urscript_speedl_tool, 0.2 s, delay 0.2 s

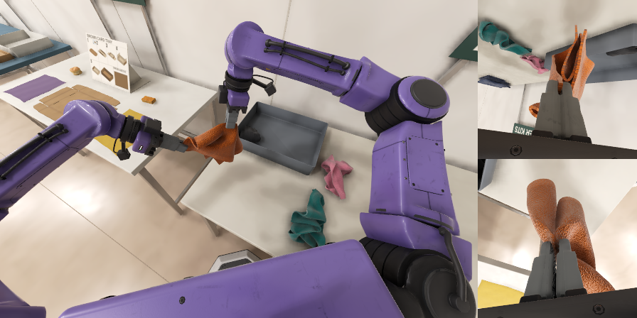R -27 348 390, -19 98 -4, 19 0 -98, 7. L -172 378 318, 75 65 15, -20 0 98, 3. Base. Head -11 54. Camera 1490, 0 81 58, 100 0 0

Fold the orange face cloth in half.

speedl(in_tool([0.005, 0.006, 0.004, 0.00, -0.12, 0.00]), a=5) # right
rq_move(244) # right
speedl(in_tool([-0.057, -0.009, -0.066, -0.01, 0.52, 0.01]), a=5) # left
rq_move(253) # left
set_base([0.000, 0.000, 0.00])
set_head([0.00, 0.00])
